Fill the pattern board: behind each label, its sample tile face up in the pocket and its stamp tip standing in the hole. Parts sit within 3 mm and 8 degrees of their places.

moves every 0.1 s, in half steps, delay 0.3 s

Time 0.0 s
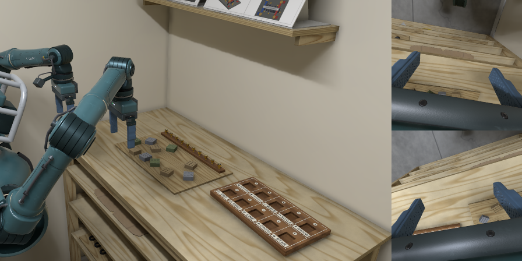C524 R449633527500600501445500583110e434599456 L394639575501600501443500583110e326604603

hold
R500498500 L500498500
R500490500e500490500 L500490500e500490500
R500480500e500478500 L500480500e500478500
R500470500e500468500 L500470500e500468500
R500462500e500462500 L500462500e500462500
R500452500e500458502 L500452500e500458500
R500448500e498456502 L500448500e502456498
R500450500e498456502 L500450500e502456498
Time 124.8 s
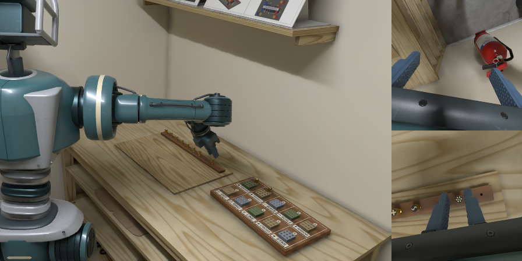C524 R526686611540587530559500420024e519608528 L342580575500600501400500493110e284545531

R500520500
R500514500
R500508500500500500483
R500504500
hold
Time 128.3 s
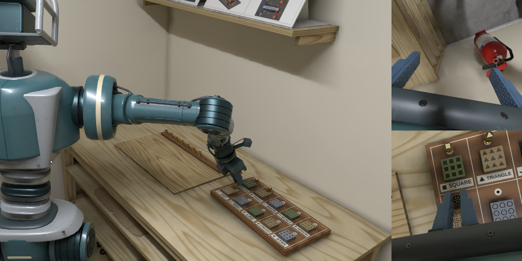C524 R547687562541587528555500417012e514595487 L342580575500600501400500493110e284545531

R500508502
R500508500
hold
R500504500
hold
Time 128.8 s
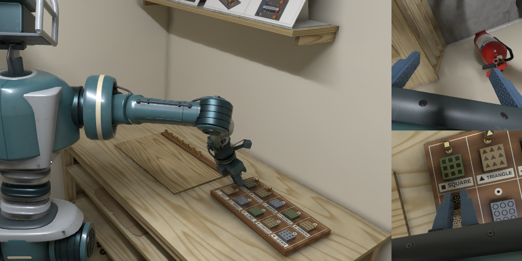C524 R547688562541587527555500417012e514595487 L342580575500600501400500493110e284545531

hold
R500502500
R500504500
R500504500
R500504500500500500512
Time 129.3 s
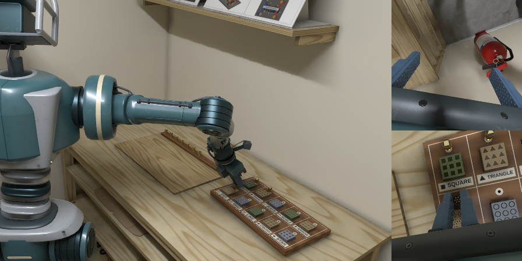C524 R547689562541587527555500417012e514596488 L342580575500600501400500493110e284545531

hold
hold
hold
hold
hold
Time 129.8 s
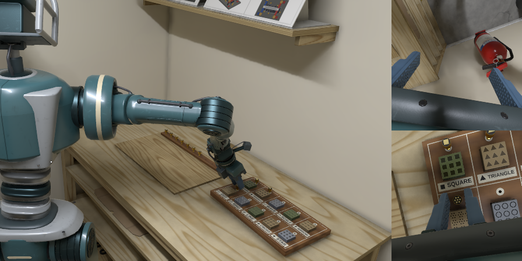C524 R547690562541587528555500417024e515596488 L342580575500600501400500493110e284545531

R500486500
R498472504
R488464520
R478466540
R465470564
R455478579500498500500
R449484591
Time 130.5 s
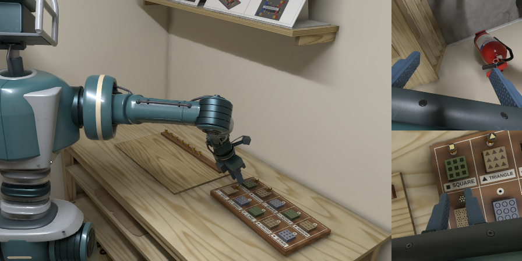C524 R545684565541587528555500417024e514595487 L342580575500600501400500493110e284545531

R447488595
R447492595
R445494595500498500500
R445496597
R445498597
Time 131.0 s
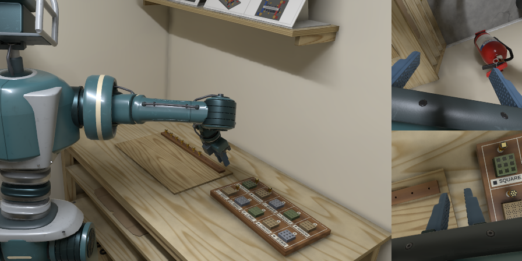C524 R533680586541587528556500417024e518599501 L342580575500600501400500493110e284545531

R445500597500498500500
R447502597
R447504595502498498500e477522600
R445504595502498498500e469516600
R447504597
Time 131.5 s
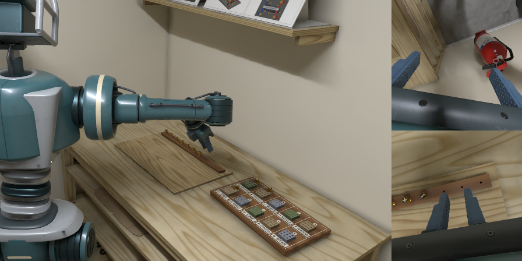C524 R518679612540587528557500418024e519606526 L342580576500600501400500493110e284545531

R447510595500498500500
R449512591
R451514585500498500500
R459514572
R467516558
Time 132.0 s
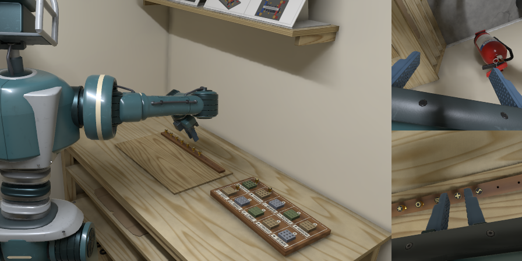C524 R504681637541587529559500419024e510611551 L342580575500600501400500493110e284545531

R478518540502498500500
R486518526
R494512512
hold
hold
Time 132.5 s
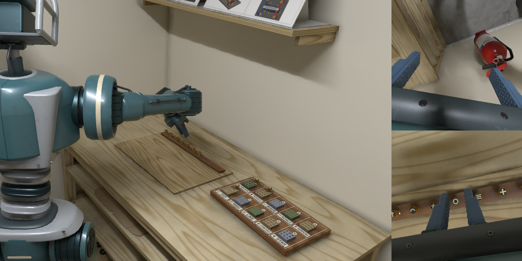C524 R495685652540587530559500420024e498616567 L342580576500600501400500493110e284545531

hold
R496510498
R494522496
R494526496
R500520498
R500512500
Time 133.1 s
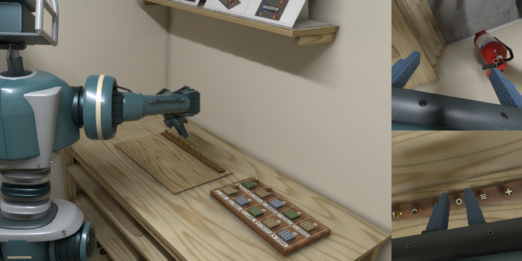C524 R495686653540587530560500420024e496617569 L342580575500600501400500493110e284545531

R500508500500500500483
R500504500
hold
R500502500
hold
